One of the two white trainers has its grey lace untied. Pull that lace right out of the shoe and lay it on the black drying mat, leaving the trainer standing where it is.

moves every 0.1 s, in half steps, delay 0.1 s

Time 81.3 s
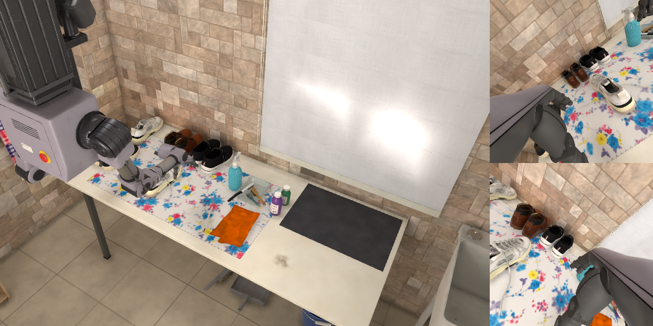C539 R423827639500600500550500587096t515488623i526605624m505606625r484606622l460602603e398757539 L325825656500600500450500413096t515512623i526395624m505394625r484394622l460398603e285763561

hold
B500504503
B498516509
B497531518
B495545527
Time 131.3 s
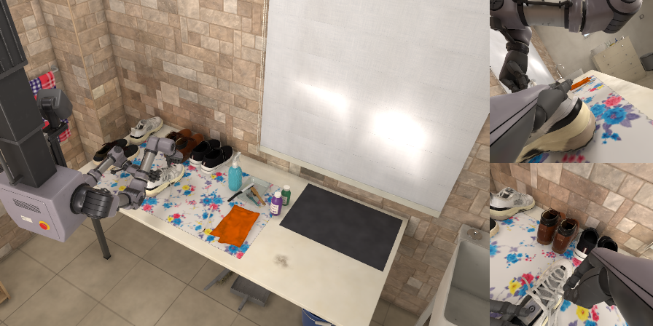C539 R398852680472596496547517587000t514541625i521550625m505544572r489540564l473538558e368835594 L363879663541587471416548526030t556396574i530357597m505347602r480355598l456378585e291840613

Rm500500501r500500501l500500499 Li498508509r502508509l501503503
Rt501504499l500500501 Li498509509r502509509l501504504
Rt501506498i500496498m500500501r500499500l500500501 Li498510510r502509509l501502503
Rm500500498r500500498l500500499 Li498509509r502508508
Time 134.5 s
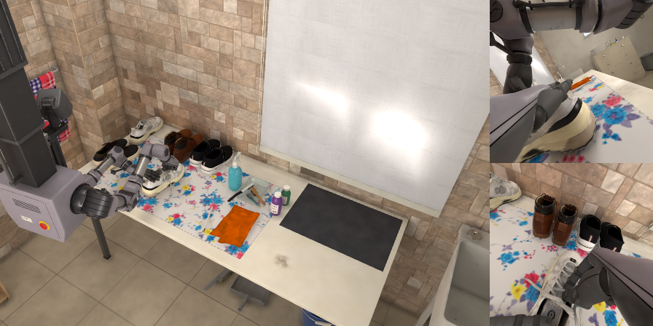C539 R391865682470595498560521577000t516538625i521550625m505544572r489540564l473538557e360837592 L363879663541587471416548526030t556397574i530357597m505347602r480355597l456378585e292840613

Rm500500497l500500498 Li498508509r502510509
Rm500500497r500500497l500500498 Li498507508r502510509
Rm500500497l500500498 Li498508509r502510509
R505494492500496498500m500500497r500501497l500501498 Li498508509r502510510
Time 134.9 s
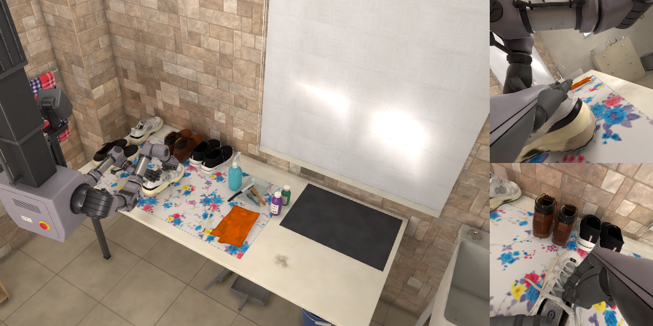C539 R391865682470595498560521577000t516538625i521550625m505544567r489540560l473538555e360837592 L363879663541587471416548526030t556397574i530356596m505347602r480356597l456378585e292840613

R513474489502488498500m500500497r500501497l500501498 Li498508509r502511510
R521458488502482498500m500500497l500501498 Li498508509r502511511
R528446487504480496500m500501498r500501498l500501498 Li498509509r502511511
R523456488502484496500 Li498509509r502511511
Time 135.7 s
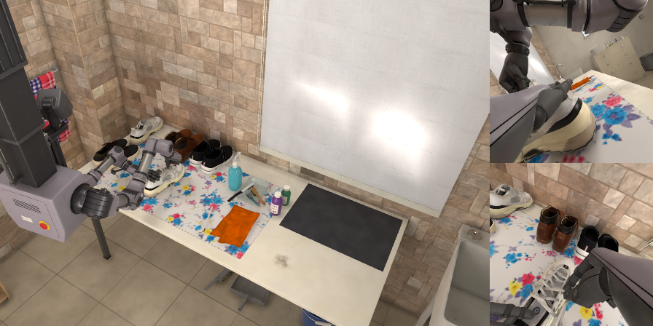C539 R396855680473596496550517585000t514541625i521550625m505545563r488543555l472540551e365836593 L363879663541587471416548526030t556397574i530356596m505347602r480355597l456379586e292839613

Rm500500501r500500501 Li498508508r502509509l501503503
Li498508508r502509509l501502502
Li498507508r502510510
Rt502509497 Li498508508r502510510
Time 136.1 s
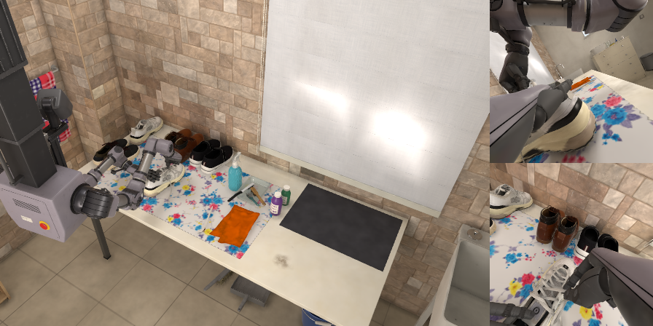C539 R396855680473596496550517585000t514541625i521550626m505545563r488543556l472540551e365836593 L363879663540587471416548526029t556397574i530358597m505347602r480355597l456379586e292839613

Rr500499500 Li498507508r502511510
Li498508508r502511510
Li498507507r502511510
Li498507508r502511511
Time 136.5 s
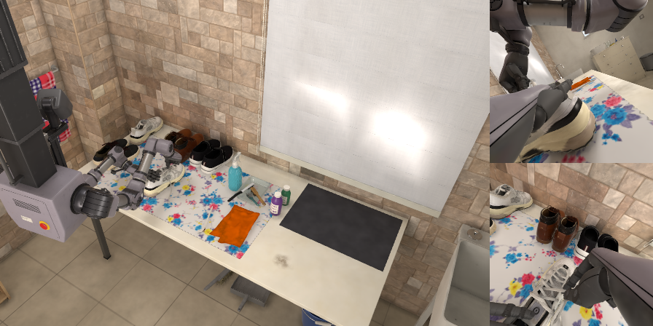C539 R396855680473596496550517585000t514541625i521550625m505545563r488543556l472540551e365836593 L363879663540587471416548526030t556397574i530357597m505347602r480355597l456379586e292839613

Li498507508r502511511
Li498507508r502512512l501501503
R503498494500498500500 Li498508508r502511511
R524486486498496498500 Li498508508r502511511
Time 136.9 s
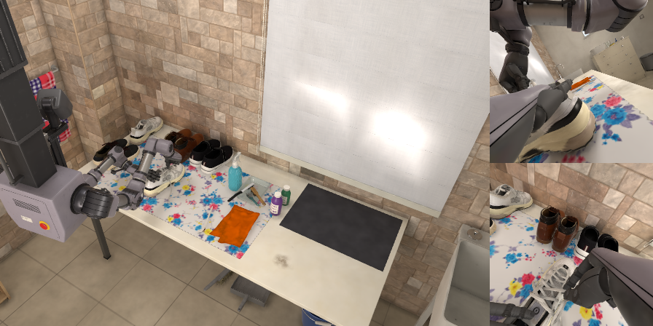C539 R396855680473596496550517585000t514541625i521550625m505545563r488542556l472540551e365836593 L363879663540587471416548526030t556397574i530357597m505347602r480355597l456378585e292839613

R542474480498494498500 Li498507508r502511511l501505505
R551468477498492496500t502511496i499490496 Li498506507r502511511l502506507
R551472475496490496500t501510497i499491497 Li498506507r502511511l502505506
R553480476498490496500t502511496i499490496 Li498507508r502511511l501503503
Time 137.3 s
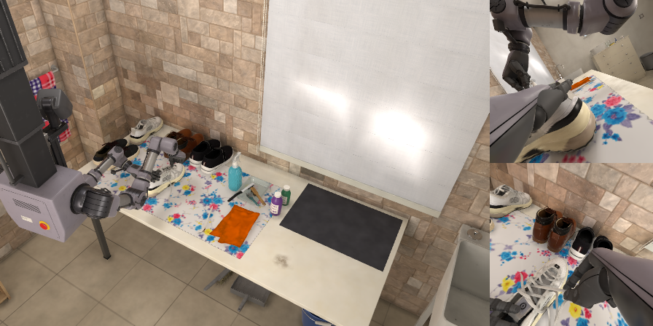C539 R404850677475597495546517587000t514541625i521550625m505545563r488542556l472540551e371834593 L363879663541587471416548526030t556397574i530357597m505347602r480356598l456378586e292840613

R555490478498492496500t502514495i499488495r500501500 Li498507508r502510511l501502502
R557502476500492496500t503517494i499486494m500500499 Li498507507r502510510
R557508476500492496500t503520493i499484493 Li498507507r502510510l501502502
R559514474502492496500t503522493i498483492 Li498507508r502510510
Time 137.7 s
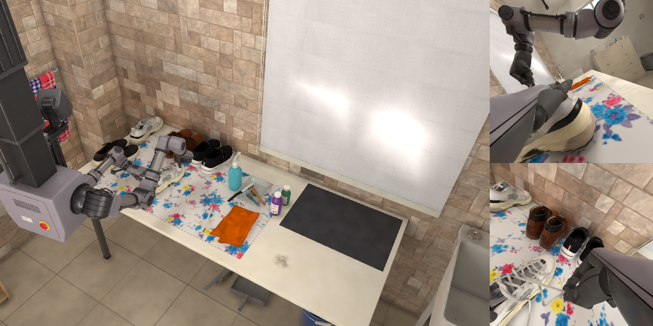C539 R417847673479597492541516590000t514540625i520548625m505545563r488543556l472540551e384833591 L363879663541587471416548526030t556397574i530357597m505347602r480355598l456378585e292840613

R551514479502492496500t503521493r500500499 Li498507508r502510510
R530510485t503516495i499489495 Li498507507r502510510l501503503
R509504493t503514496i499490496 Li498508508r502510510
Rt504511497i499492497 Li498507508r502510510l501503504
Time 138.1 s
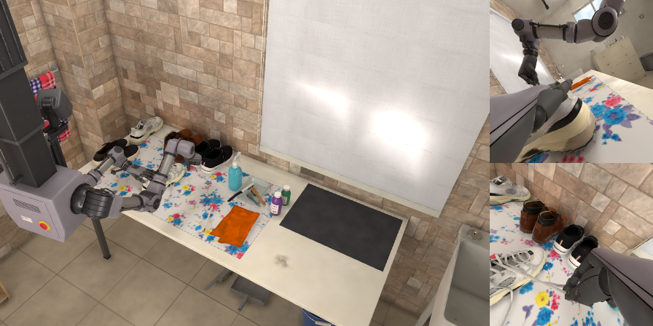C539 R426849670481598492537514592000t512542625i520547625m505545562r488543555l472540551e389834588 L363879663541587471416548526029t556397574i530357597m505347602r480355597l456379586e292840613

Rm500500501r500500501 Li498507508r502511510l501503504
Li498507508r502511510l501503504
R496504496t504512496i499491496 Li498507508r502511510l501502503
R487520487502500498500 Li498507508r502510510
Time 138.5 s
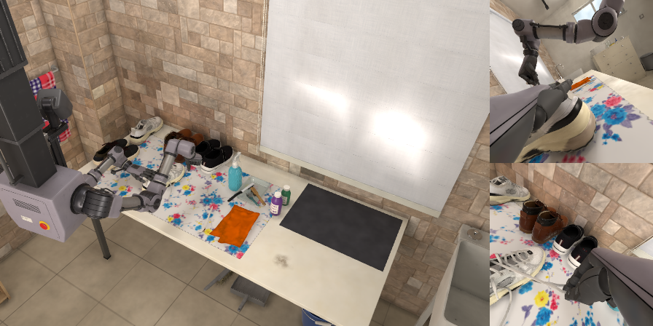C539 R426849670481598493537514592000t512542625i520547625m505545563r488543556l472540551e389834588 L363879663541587471416548526030t556397574i530357597m505347602r480356597l456379586e292840613

R479540476506500497500r500499500l500500501 Li498508508r502511511l501502502
R471550467509500495500t504507498i500498499m500499502r500499502l500499502 Li498507507r502511511l501501502
R473546469509502495500t503494500i501513503m500499507r500499505l500499504 Li498507508r502510510
R474540477508502497500t503485500i502520502m500499509r500500507l500499504 Li498507507r502511510l501503503
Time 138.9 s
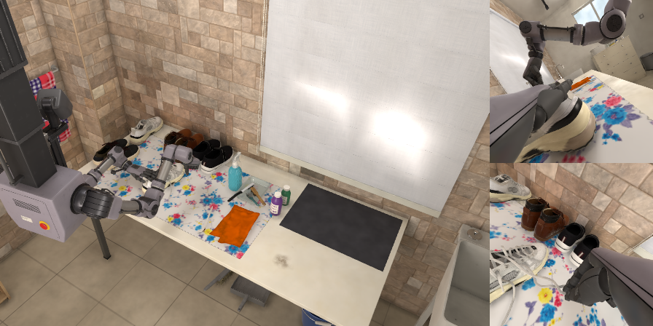C539 R424855666484599496537510592000t512541625i520546624m505545564r488542557l472540552e386841582 L363879663541587471416548526030t556397574i530357597m505347602r480355597l456378585e292840613

R478536483508500497500t503483499i502523501m500499508r500499505l500499505 Li498507507r502511511
R481532488508500497500t502486499i502517499m500500505r500499505l500499504 Li498508508r502511510
R481528490508500497500t501494499i501507499r500498503l500499504 Li498507507r502511511
R487516493t500498500 Li498506507r502511511
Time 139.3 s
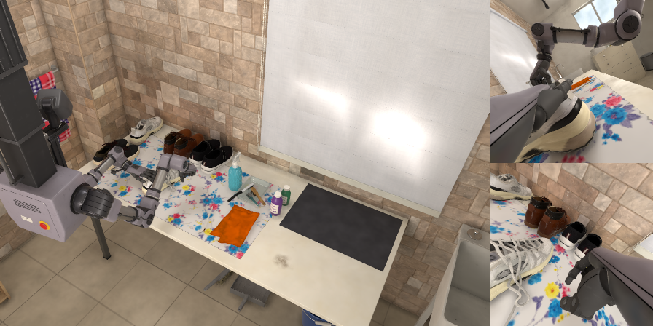C539 R420862663487599503538503592015t515526624i522568626m505543573r489541564l473538557e381848575 L363879663541587471416548526029t556397574i530358598m505347602r480355597l456378585e292840613

R492506495504500500500 Li498506507r502511511l501503503
R503494508514500498500i500499500 Li498506507r502511511
R508482521526500497500 Li498507507r502511512l501502503
R499462528520502500500 Li498507508r502511512
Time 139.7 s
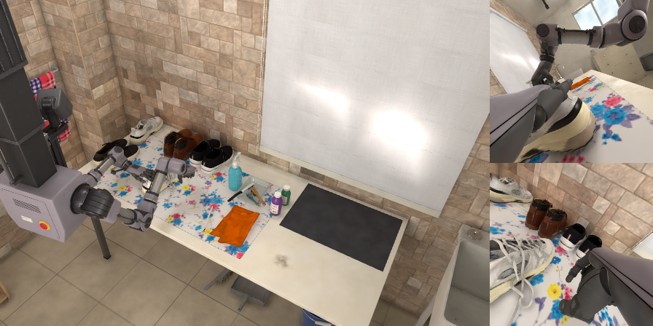C539 R419863664488599509538496592018t515524624i522569626m505544574r489540566l473538560e379850572 L363879663540587471416548526030t556397574i530357597m505347602r480355597l456379586e292840613

R485442529505506507500t500502500i500499500 Li498507507r502512512
R458446538491510513500t500505500i500495500 Li498506507r502510510
R435466541478512516500t500508500 Li498507507r502510510l501503504
R414480547470514517500t500505500i500495500 Li498506507r502510510
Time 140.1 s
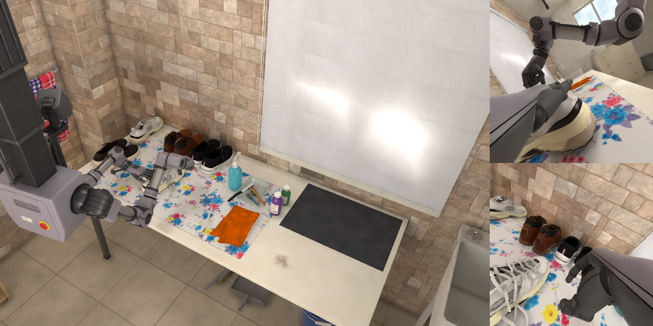C539 R416853671485598516542492590015t515526624i522567626m505544574r489540566l473538560e378846579 L363879663541587471416548526029t556397574i530358598m505347602r480355597l456378585e292840613

R412486549468514515500t500504500i500495500 Li498506507r502511510l501503504
R438494530479510510500t500504500i500495500 Li498506507r502511510
R473498509t500503499i500497499 Li498506507r502511511l501504504
Rt500508498i499492497m500500498r500500498l500500498 Li498507507r502511511l501505505
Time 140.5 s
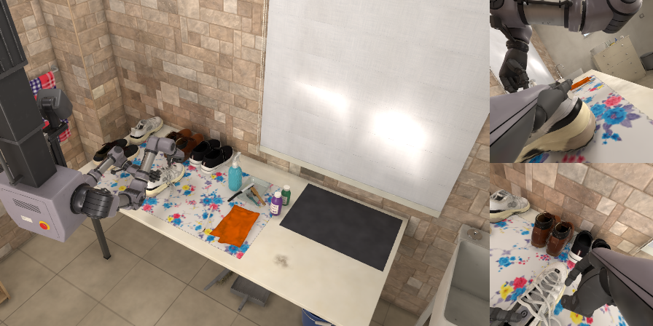C539 R400850680475597499550513586006t515532624i522561626m505544574r489540566l473538560e367835594 L363879663541587471416548526030t556397574i530357597m505347602r480355597l456377584e292840613

Rt500501500i500499500m500500499r500500501l500499500 Li498507508r502511511l501504504
Rt500504499i500496499r500500499l500500499 Li498507508r502511511l501502503
R496506496t501508497i500492497m500500497r500501498l500500498 Li498506507r502511511
R482522498498510504500t500498501i500502501m500500501r500500501l500500501 Li498507508r502511511
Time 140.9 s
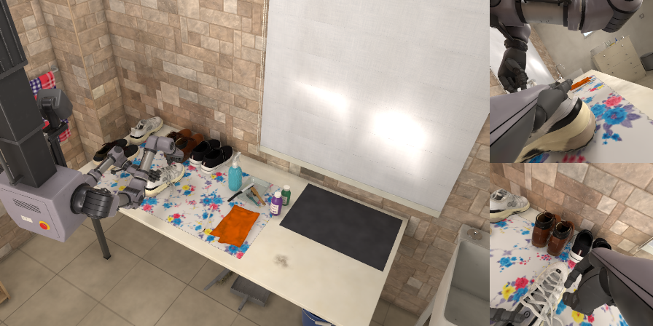C539 R400850680475597499550514585000t515536624i521557625m505544573r489540566l473537559e367834594 L363879663541587471416548526030t556397574i530356596m505347602r480355597l456378586e292840613

R466540500495522510500t500500501i500501501m500500501r500500501l500500501 Li498507508r502511510l501502502
R460550500495526511500t500503499i500498499m500500499r500500499l500500499 Li498507508r502511510
R468546499497522508500t499497501i500503501m500500501r500500501l500500501 Li498507507r502511510l501502502
R480544500498514504500l500500501 Li498507508r502511511l501503503
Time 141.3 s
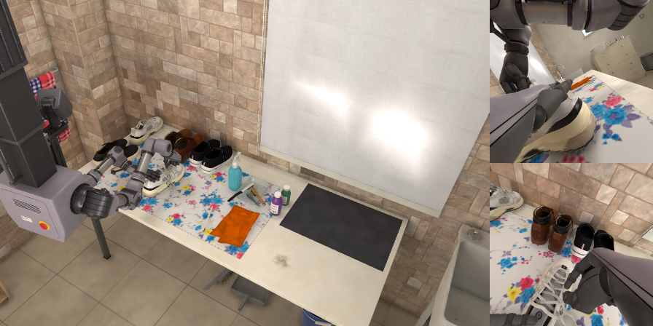C539 R394857681470595500561519577000t515540623i521553623m505544572r489540564l473538558e361837593 L363879663541587471416548526030t556397574i530356596m505347602r480355597l456378585e292840613

R488542499t500494502 Li498507508r502511511l501503503
R494534497 Li498507508r502511511l501503503
R495530493t501500500i500499500 Li498508508r502511511l501503504
R495526491t499501500i500495500 Li498508508r502511511l501502502
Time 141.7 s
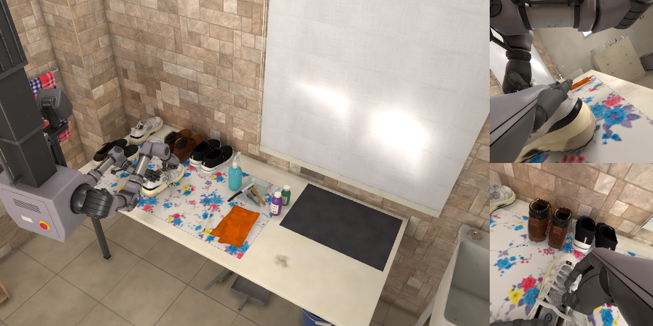C539 R392863682469595501564520574002t517534625i521558626m505543574r489540566l473538560e360838592 L363879663541587471416548526030t556397574i530356596m505347602r480355597l456379586e292840613

R499512494 Li498508508r502511511
Ri499495500 Li498507508r502511511l501502503
R499506494i499494500 Li498506507r502512512
Ri499495499 Li498507508r502512512l501502503
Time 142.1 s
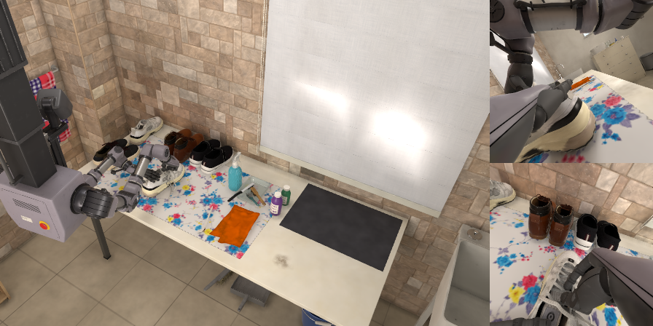C539 R392865682469595501564521574000t518534625i521554626m505543574r489540566l473538560e360838591 L363879663540587471416548526029t556397574i530358597m505347602r480355597l456379585e292840613

Ri500495499 Li498507508r502512512
Ri500496499 Li498507508r502511511
Ri500496499 Li498507508r502511511
Rt498508498i499494498m500500499r500500499l500500499 Li498508508r502511511
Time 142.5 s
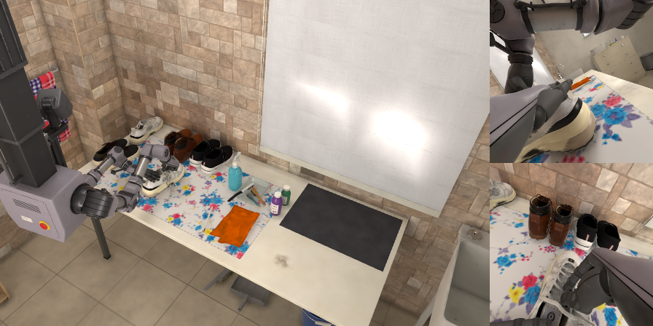C539 R392865682469595501564520574000t517534625i521549625m505543574r489540566l473538560e360838591 L363879663541587471416548526030t556397574i530356596m505347602r480355598l456378586e292840613

Rt499515496i499488495m500500497r500500497l500500497 Li498508508r502511511
Rt500521493i499483492 Li498508508r502511511
Rm500500497r500500497 Li498507507r502512511
Rt500520493i499483492m500500497r500500497l500500498 Li498507508r502512511
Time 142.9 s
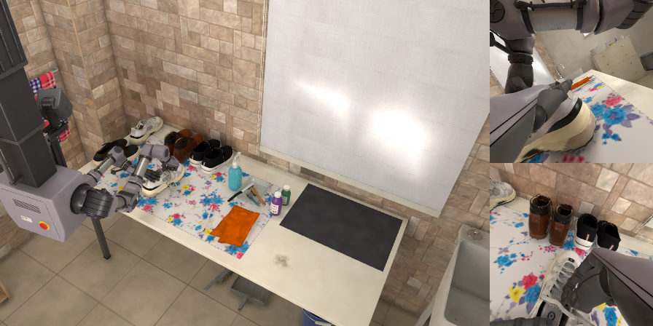C539 R392865682469595501564521574000t517536625i520547625m505543572r489540564l473538557e360838591 L363879663541587471416548526029t556397574i530358597m505347602r480355597l456378585e292840613

Rm500500497r500500497l500500498 Li498507508r502512511
Rm500500497r500500497l500500498 Lt497500501i498507508r502512511
Rm500500497r500500497l500500498 Li498507507r502511511
Rm500500497l500501498 Li498507508r502511511
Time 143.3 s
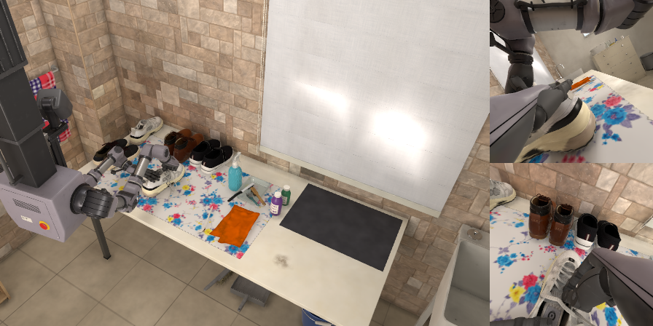C539 R392865682469595501564521574000t517537625i520546624m505544568r489540561l473538555e360838591 L363879663541587471416548526030t556397574i530357597m505347602r480356597l456378585e292840613

R501502494m500500497r500501497l500501498 Lt499499500i498507507r502511511
R503490494500494500500m500500497l500501498 Li498506507r502511511
R505474492500488498500m500501498l500501498 Li498507507r502512511
R507462495502486498500t501520493m500501498r500501499 Lt495498499i498506507r502512511l501502503
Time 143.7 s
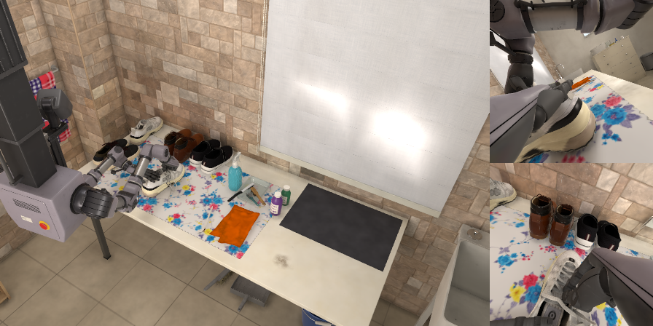C539 R392865681468595500563521575000t516538625i520546624m505544564r488541557l473539553e360838591 L363879663540587471416548526030t557397575i530357597m505347602r480355597l456378585e292840613

R507458495502486498500m500501499l500501499 Li498507507r502512511
R503474494500490500500r500502499l500501499 Li498506507r502512512l501503503
Rt502517494i499486493 Li498506507r502512512
Ri499485493 Lt497499500i498506507r502512512
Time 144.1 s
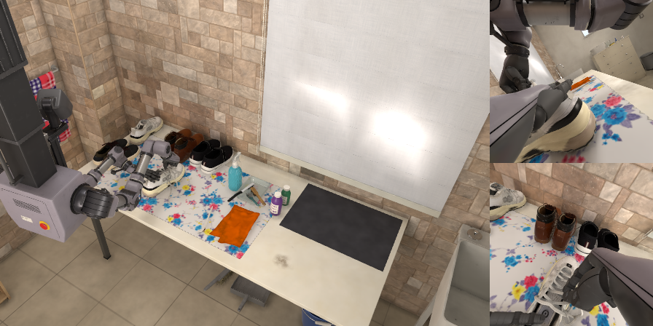C539 R393857681470595499556519581000t515538625i520546624m505545563r488542556l472540551e362836593 L363879663541587471416548526029t556396574i530358598m505347602r480356597l456377585e292840613

Rt502517494 Lt498499500i498507508r502512512
Rt502518494i499484492 Li498507508r502512512
Lt497499500i498507508r502512512
Rt502519493i499484492 Lt495499500i498508508r502512512
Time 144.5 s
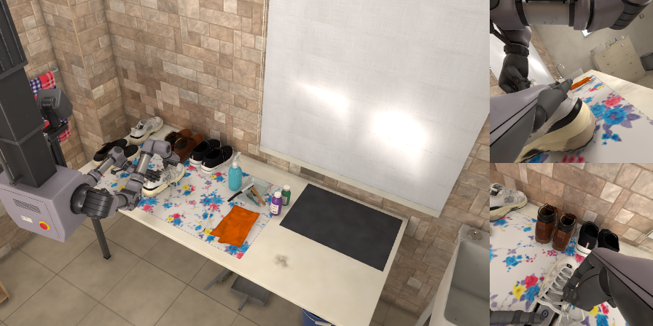C539 R393857681470595498556519581000t515538625i520546624m505545563r488543556l472540551e362836593 L363879663541587471416548526030t557396574i530356596m505347602r480355597l456378586e292840613

Ri499483491 Li498508508r502512511
Ri499482491 Li498508508r502512511
Lt495498501i498507508r502512511
Li498506507r502512512l501503503
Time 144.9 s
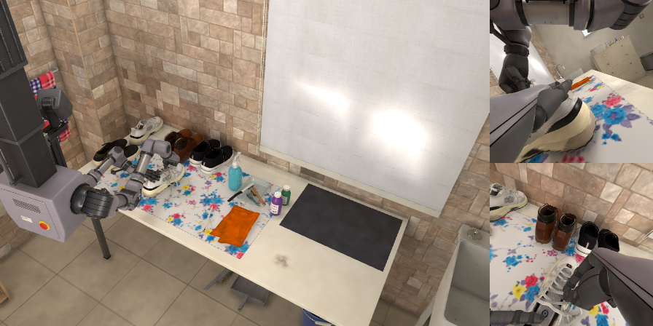C539 R393857681470595498556519581000t515539625i520547625m505545563r488543556l472540551e362836593 L363879663541587471416548526029t556397574i530358597m505347602r480355597l456378585e292840613

Lt494498500i498507508r502512512
Lt495499500i498507508r502512512
Li498507508r502512512l501503504
Lt495498500i498507508r502512512
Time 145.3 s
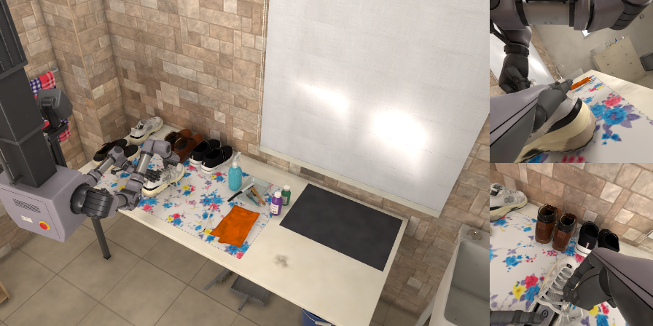C539 R393857681470595498556519581000t515539625i520547625m505545563r488543556l472540551e362836593 L363879663541587471416548526030t556396574i530356597m505347602r480355597l456379586e292840613

Lt498499500i498508508r502512512
R505484492500498498500 Li498507508r502512511l501501502
R516454486500496496500 Lt495498500i498508508r502512511
R526434483503496494500 Li498507507r502512511
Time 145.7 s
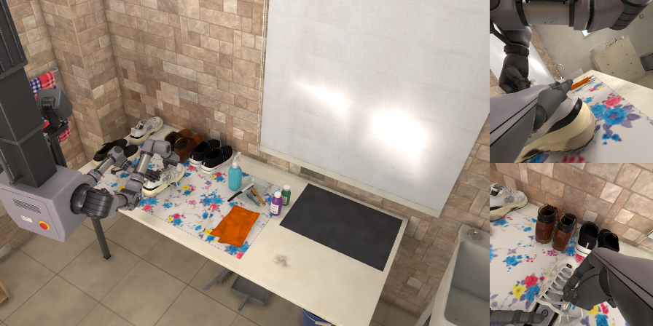C539 R394855680471596498555519581000t515539625i520547625m505545563r488543556l472540551e363835594 L363879663541587471416548526030t556397575i530357597m505347602r480355598l456378585e292840613

R530428479503496494500 Li498508508r502512511l501501502
R537432476503496494500 Li498506507r502512511
R543438473503494492500 Li498507507r502512511
R554440468505492490500 Li498506507r502511511l501503504
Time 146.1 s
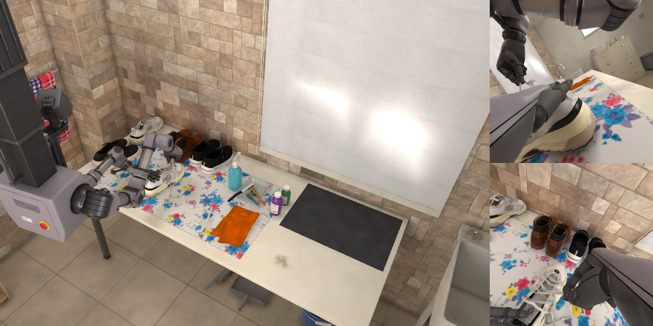C539 R402840676475597500554514583000t515539625i520547625m505545563r488543556l472540551e370833595 L363879663541587471416548526030t556396574i530357597m505347602r480356597l455376583e292840613

R558446464505492490500 Lt495498499i498507507r502511511
R560456464507492491500 Li498506507r502511511l501504504
R560470464507492491500 Li498506507r502511511
R554500468505494492500 Li498506507r502512511
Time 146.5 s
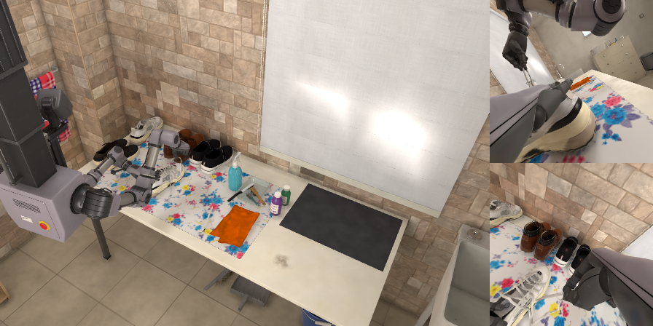C539 R415829670482598503549506587000t514540625i520547624m505545563r488543556l472540551e381832593 L363879663541587471416548526029t556396573i530357597m505347602r480355597l456377585e292840613

R545532475502494496500 Lt495499501i498507508r502512512l501503503
R540562482500494498500 Li498508508r502512512l501503503
R538586484498494498500 Li498508509r502512512l501504504
R534596486498494500500 Li498508508r502512512l501504504
